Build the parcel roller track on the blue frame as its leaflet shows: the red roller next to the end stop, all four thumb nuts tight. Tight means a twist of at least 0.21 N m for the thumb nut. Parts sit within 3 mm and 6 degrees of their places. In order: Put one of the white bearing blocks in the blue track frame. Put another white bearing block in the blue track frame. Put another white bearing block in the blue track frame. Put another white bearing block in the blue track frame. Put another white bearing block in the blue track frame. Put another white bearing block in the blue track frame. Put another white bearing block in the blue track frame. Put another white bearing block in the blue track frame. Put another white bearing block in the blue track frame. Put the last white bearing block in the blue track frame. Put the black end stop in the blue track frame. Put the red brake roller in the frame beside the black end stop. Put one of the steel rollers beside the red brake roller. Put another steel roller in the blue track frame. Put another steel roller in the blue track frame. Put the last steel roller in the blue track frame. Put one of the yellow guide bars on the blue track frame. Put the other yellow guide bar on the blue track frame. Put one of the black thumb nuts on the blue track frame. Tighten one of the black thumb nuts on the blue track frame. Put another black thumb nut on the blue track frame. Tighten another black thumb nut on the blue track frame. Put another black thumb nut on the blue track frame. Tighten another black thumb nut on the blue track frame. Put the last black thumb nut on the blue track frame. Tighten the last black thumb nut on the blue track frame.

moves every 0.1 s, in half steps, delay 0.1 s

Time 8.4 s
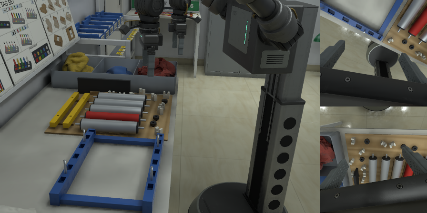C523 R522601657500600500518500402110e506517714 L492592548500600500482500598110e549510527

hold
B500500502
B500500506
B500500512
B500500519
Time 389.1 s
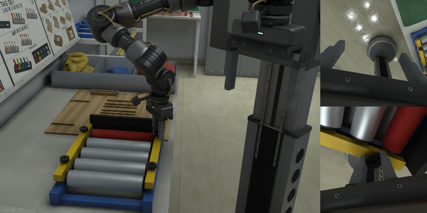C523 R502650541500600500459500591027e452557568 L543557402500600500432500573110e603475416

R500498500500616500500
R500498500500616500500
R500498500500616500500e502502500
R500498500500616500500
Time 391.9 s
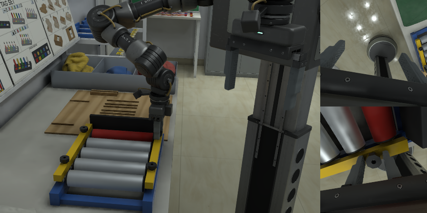C523 R502650541500600500502500600037e452557568 L543557402500600500432500573110e603475416

R500500500498386500500e499492494
R500500500498384500500
R500500500500386500500
R500498500500386500500
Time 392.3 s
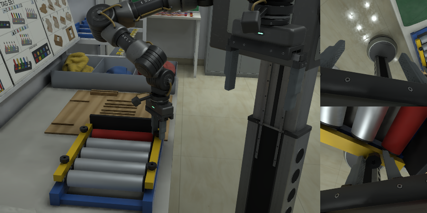C523 R502650541500600500438500579037e452556567 L543557402500600500432500573110e603475416

R500498500500386500500
R500500502500384500500
R500500502500384500500e499494494
R500500500500384500500
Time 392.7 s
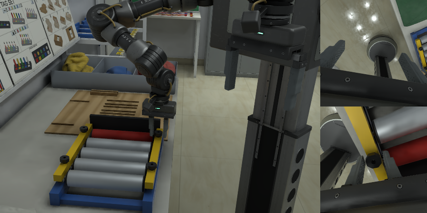C523 R502650541500600500401500512037e452556567 L543557402500600500432500573110e603475416

R500500498500384500500
R502500500500384500500
R502500500500384500500e499496496
R500500500500386500500
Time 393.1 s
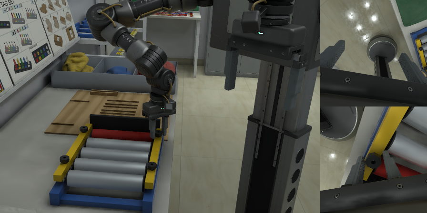C523 R502650541500600500428500431037e452555566 L543557402500600500432500573110e603475416

R500500500500386500500
R500500502500386500500e498494498
R500498502500384500500
R500498500500384500500
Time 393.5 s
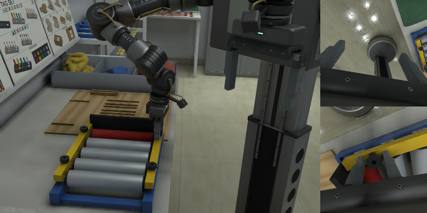C523 R502650541500600500488500401037e452554565 L543557402500600500432500573110e603475416

R500500500500386500500
R500500500500410500500e499494496
R500500500500452500500
R500500500502484500500
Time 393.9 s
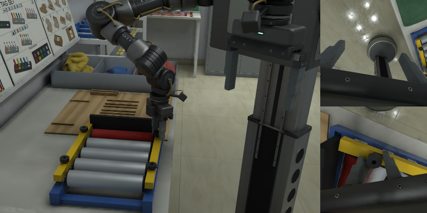C523 R502650541500600499554500416037e452554565 L543557402500600500432500573110e603475416

hold
R500500500500500500500
hold
hold
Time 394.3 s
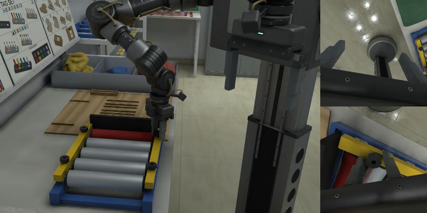C523 R502650541500600500556500417037e452553564 L543557402500600500432500573110e603475416

R500500500500500500463
hold
hold
hold
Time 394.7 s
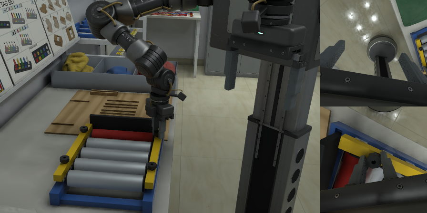C523 R502650541500600500556500417027e452553564 L543557402500600500432500573110e603475416

R500500500500508500500
R500500500500544500500
R500500500500584500500
R500500500500610500500
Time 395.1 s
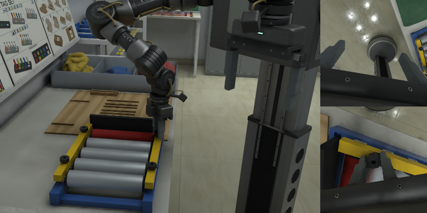C523 R502650541500600500532500405027e452554565 L543557402500600500432500573110e603475416

R500500500500616500500e499502504
R500498500500614500500
R500498500500614500500
R500498500500616500500
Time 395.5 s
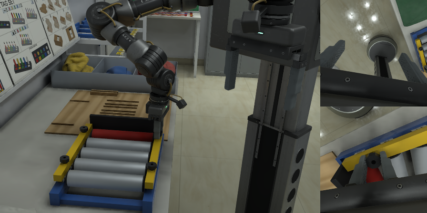C523 R502650541500600500464500407027e452554565 L543557402500600500432500573110e603475416

R500498500500616500500e500502502
R500498500500616500500
R500498500500614500500
R500498500500616500500e501502504
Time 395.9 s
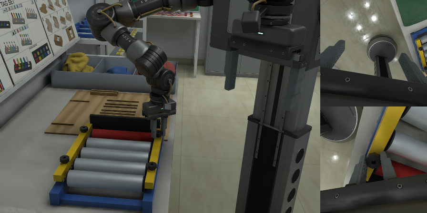C523 R502650541500600500409500459027e452555566 L543557402500600500432500573110e603475416

R500498500500616500500
R500498500500614500500
R500498500500616500500e500502502
R500498500500616500500
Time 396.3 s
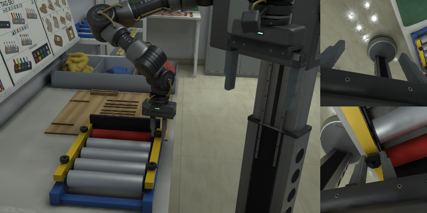C523 R502650541500600500407500536027e452556567 L543557402500600500432500573110e603475416

R500498500500614500500
R500498500500614500500
R500498500500616500500e500500500
R500498500500616500500
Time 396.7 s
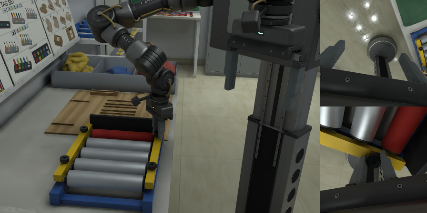C523 R502650541500600500459500591027e452557568 L543557402500600500432500573110e603475416

R500498500500616500500
R500498500500614500500
R500498500500614500500e500498500
R500498500500616500500
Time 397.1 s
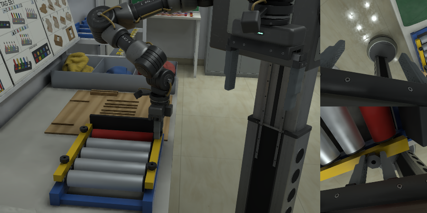C523 R502650541500600500536500593027e452558569 L543557402500600500432500573110e603475416

R500498500500616500500
R500498500500616500500
R500498500500616500500
R500498500500614500500e500500500
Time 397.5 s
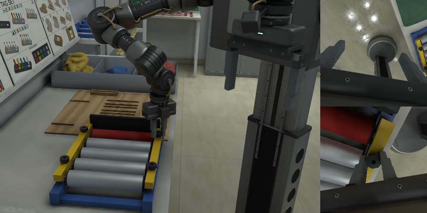C523 R502650541500600500595500532027e453559569 L543557402500600500432500573110e603475416

R500498500500608500500
R500498500500572500500
R500498500500532500500
hold
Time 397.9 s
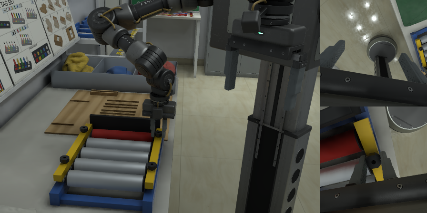C523 R502650541500600500598500482027e453559569 L543557402500600500432500573110e603475416

hold
R500496500500500500510
hold
hold
hold
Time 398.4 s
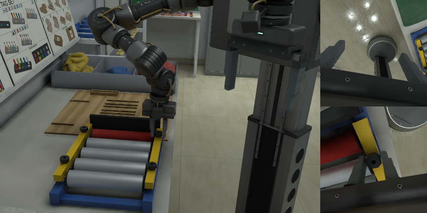C523 R502650541500600500598500480037e453559569 L543557402500600500432500573110e603475416

R500500502500492500500
R500502502500456500500
R500502500500416500500
R500500500500390500500e499494494
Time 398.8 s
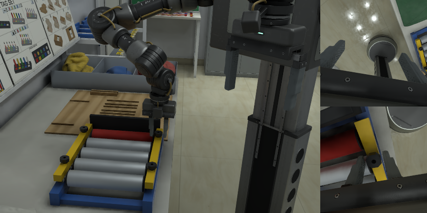C523 R502650541500600500600500499037e453559570 L543557402500600500432500573110e603475416

R500498500500386500500
R502498500500384500500
R502500500500386500500
R500500500500386500500e499492494
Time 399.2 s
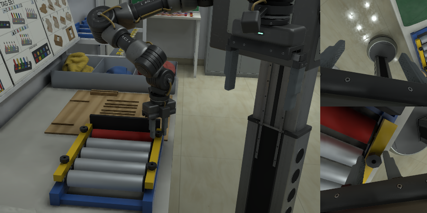C523 R502650541500600500572500569037e452558569 L543557402500600500432500573110e603475416

R500500502500386500500
R500500500500384500500
R500500500500384500500
R500500500500384500500
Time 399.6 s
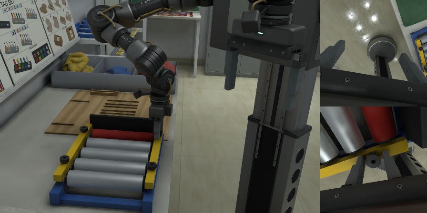C523 R502650541500600500512500599037e452557568 L543557402500600500432500573110e603475416

R500500500500384500500e499494494
R500500500500384500500
R500500500498386500500
R500500502500386500500
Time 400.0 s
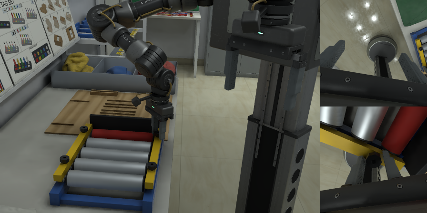C523 R502650541500600500438500579037e452556567 L543557402500600500432500573110e603475416

R500500502500386500500e499494494
R500498500500384500500
R500498500500384500500
R500500500500384500500
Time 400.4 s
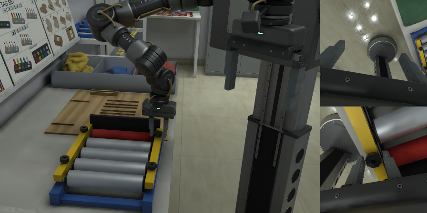C523 R502650541500600500401500512037e452555566 L543557402500600500432500573110e603475416

R500500500500384500500e498496498
R500500500500386500500
R500500500500384500500
R500500500500384500500e499492494
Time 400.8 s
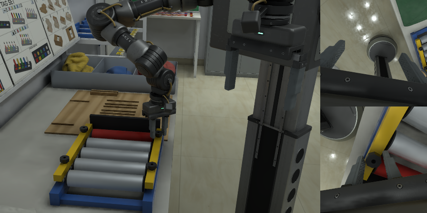C523 R502650541500600500421500438037e452555566 L543557402500600500432500573110e603475416

R500500500500386498500
R500498500500384500500
R500500500500386500500
R502500500500386500500
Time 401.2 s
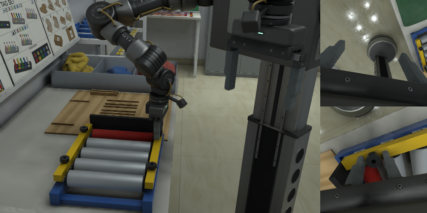C523 R502650541500600500488500401037e452554565 L543557402500600500432500573110e603475416

R500500500500392500500e499492494
R500500500500430500500
R500500500500470500500
hold
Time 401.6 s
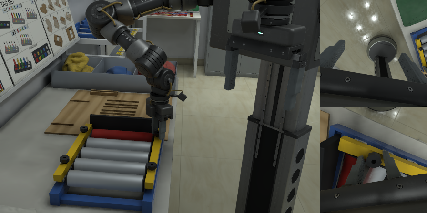C523 R502650541500600500554500416037e452553564 L543557402500600500432500573110e603475416

hold
hold
R500500500500500500463
hold
hold
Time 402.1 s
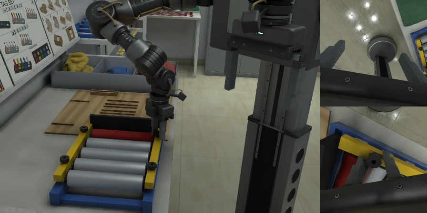C523 R502650541500600500556500417027e452553564 L543557402500600500432500573110e603475416

hold
R500498500500524500500
R500498500500566500500
R500498500500600500500
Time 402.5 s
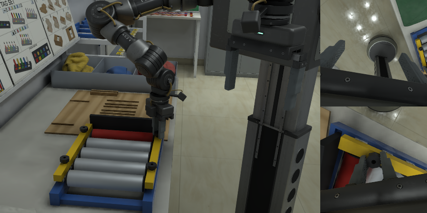C523 R502650541500600500547500412027e452553565 L543557402500600500432500573110e603475416

R500498500500612500500
R500498500500614500500
R500498500500616500500e500500500
R500498500500616500500
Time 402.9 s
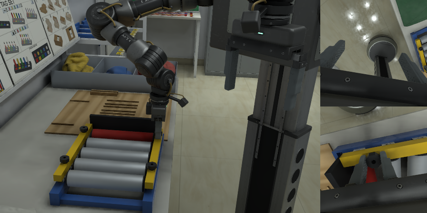C523 R502650541500600500484500401027e452555566 L543557402500600500432500573110e603475416

R500498500500614500500
R500498500500614500500
R500498500500616500500e500502502
R500498500500616500500
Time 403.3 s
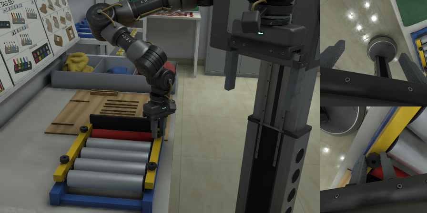C523 R502650541500600500419500442027e452555566 L543557402500600500432500573110e603475416

R500498500500614500500
R500498500500616500500e499500504
R500498500500616500500
R500498500500614500500
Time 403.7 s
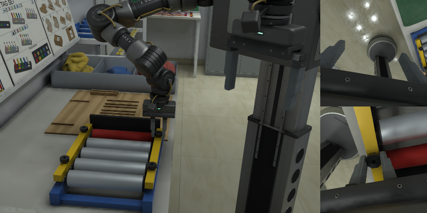C523 R502650541500600500402500517027e452556567 L543557402500600500432500573110e603475416

R500498500500614500500
R500498500500616500500e498500502
R500498500500616500500
R500498500500616500500
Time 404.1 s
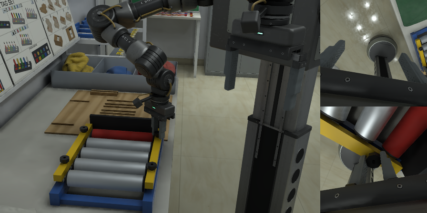C523 R502650541500600500451500587027e452557567 L543557402500600500432500573110e603475416

R500498500500614500500
R500498500500614500500e500500502
R500498500500616500500
R500498500500614500500
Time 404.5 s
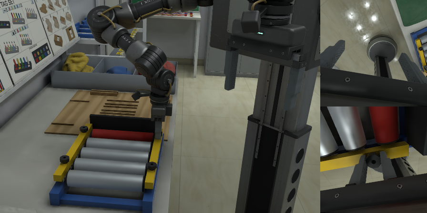C523 R502650541500600500517500599027e453558568 L543557402500600500432500573110e603475416

R500498500500614500500
R500498500500616500500e500500500
R500498500500614500500
R500496500500614500500
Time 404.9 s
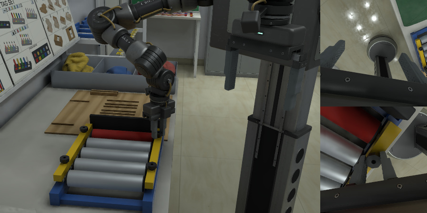C523 R502650541500600500582500558027e453558569 L543557402500600500432500573110e603475416

R500496500500616500500
R500496500500592500500
R500496500500550500500
R500496500500516500500
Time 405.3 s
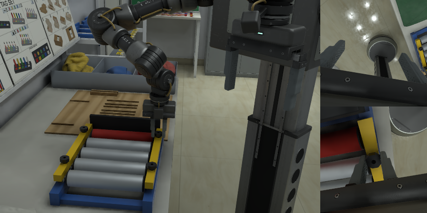C523 R502650541500600500599500488027e453559570 L543557402500600500432500573110e603475416

hold
hold
R500496500500500500510
hold
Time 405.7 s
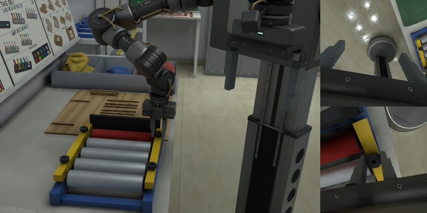C523 R502650541500600500598500481027e453560570 L543557402500600500432500573110e603475416

hold
hold
R500500502500492500500
R500500502500456500500e499494494
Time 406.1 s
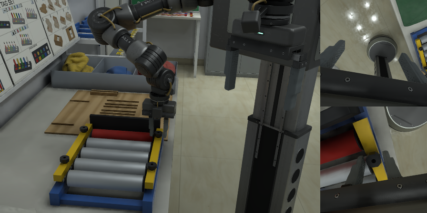C523 R502650541500600500598500482037e453559570 L543557402500600500432500573110e603475416

R500500500500416500500
R500500500500392500500
R502500500500386500500
R502500500500386500500e499494494
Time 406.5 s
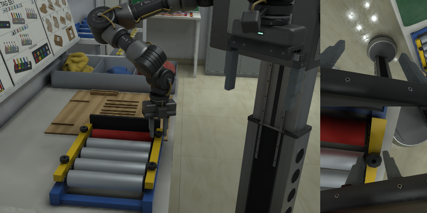C523 R502650541500600500593500536037e452558569 L543557402500600500432500573110e603475416

R500500500500386500500
R500500500500386500500
R500500502500386500500
R500500500500384500500e499494494
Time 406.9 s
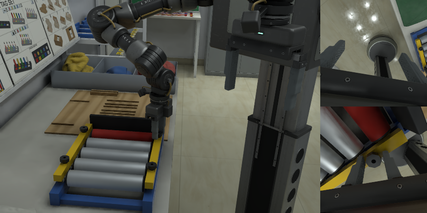C523 R502650541500600500541500591037e452558569 L543557402500600500432500573110e603475416

R500500500500384500500
R500500500500384500500
R500500500500386500500
R500500500500384500500e499494494
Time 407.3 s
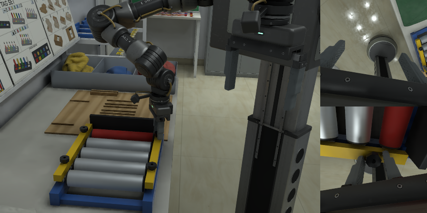C523 R502650541500600500464500593037e452557568 L543557402500600500432500573110e603475416

R500500500498386500500
R500498500498386500500
R500498502500386500500
R500500500500384500500e499492492
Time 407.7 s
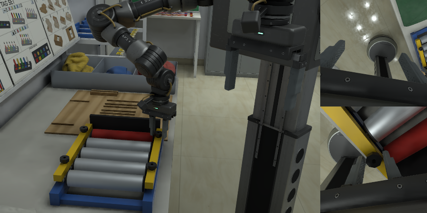C523 R502650541500600500408500540037e452556567 L543557402500600500432500573110e603475416

R500500500500384500500
R500500500500386500500
R500500500500386500500
R500500500500384500500
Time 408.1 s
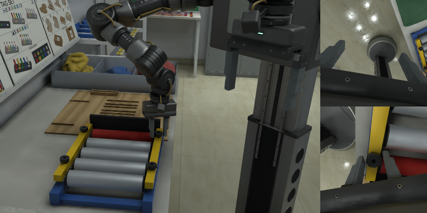C523 R502650541500600500411500455037e452555566 L543557402500600500432500573110e603475416

R500500500500384500500e499494496
R500498500500384500500
R500498500500384500500
R500500500500384500500
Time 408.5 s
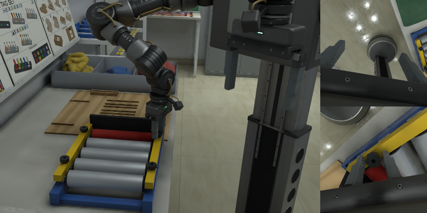C523 R502650541500600500469500405037e452554565 L543557402500600500432500573110e603475416

R500500500500386500500e499494494
R500500500500386500500
R500500500500392500500
R500500502500428500500
